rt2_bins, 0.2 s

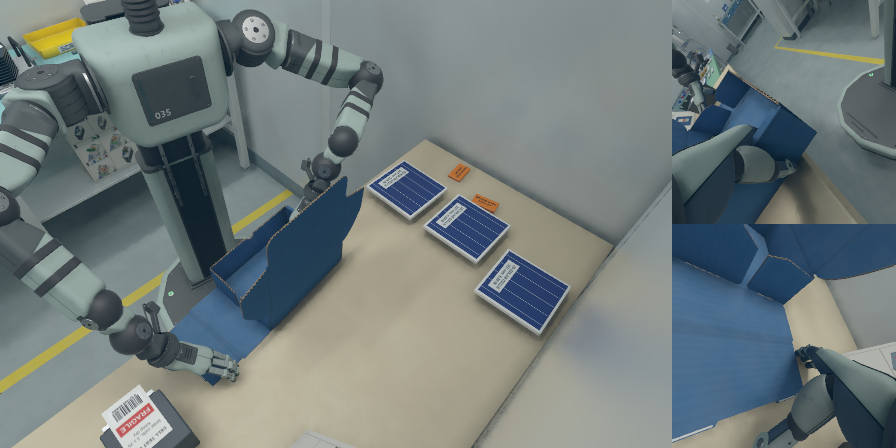R 538 -199 801, -5 -8 -100, 56 82 -9, 81, tips 13 -31 89, 17 111 89, 3 114 88, -11 111 88. L 347 177 817, -3 17 -98, -18 97 18, 5, tips 13 -41 104, 17 -59 104, 3 -57 105, -11 -56 101. Base. Camera 991 -182 1710, -53 37 -76, 56 83 2

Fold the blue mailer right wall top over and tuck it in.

0 114 122 128 128 127 120 0 128 128 128 128 128 128 128 128 128 128 128 128 128 128 128 128 128 128 255 128 128 128 128 128 128 128 128 128 128 128 128 128 128 128
